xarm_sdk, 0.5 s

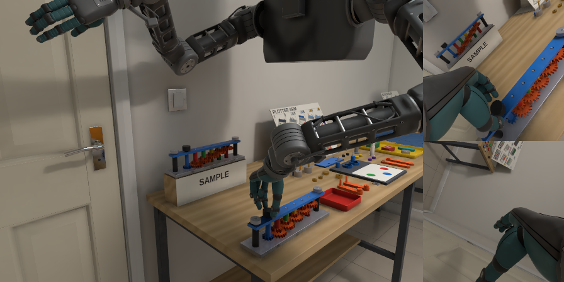R 744 -135 534, 53 -72 -44, 75 64 -15, 96, tips 15 -12 123, 21 106 124, 4 106 125, -13 107 122. L 364 129 100, 0 0 -100, 34 94 0, 39, tips 15 -20 124, 24 -74 126, 6 -73 125, -10 -40 64. Base. Camera 923 579 451, -62 -75 -23, -77 64 -2
right.set_servo_cartesian([744.5, -135.2, 534.3, -161.3, 62.1, 147.1])
right.set_gripper_position(850)
right.move_thumb(15.0, -12.0, 123.1)
right.move_index(21.1, 105.6, 124.2)
right.move_middle(3.9, 106.3, 125.3)
right.move_ring(-12.5, 106.7, 121.6)
left.set_servo_cartesian([363.6, 128.7, 100.3, -180.0, 0.3, 160.3])
left.set_gripper_position(343)
left.move_thumb(14.7, -19.8, 124.2)
left.move_index(23.8, -73.6, 125.7)
left.move_middle(5.8, -73.5, 125.1)
left.move_ring(-10.2, -39.8, 64.5)
base.move(0.0, 0.0, 0.0)

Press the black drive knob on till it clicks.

right.set_servo_cartesian([744.5, -135.0, 534.1, -161.3, 62.1, 147.1])
left.set_servo_cartesian([365.2, 133.4, 114.1, -174.3, 0.1, 160.2])
left.set_gripper_position(342)
left.move_thumb(14.7, -19.9, 124.2)
left.move_index(23.8, -73.4, 125.6)
left.move_middle(5.8, -74.2, 125.2)
left.move_ring(-10.2, -39.9, 65.7)
base.move(-0.1, 0.0, 0.0)
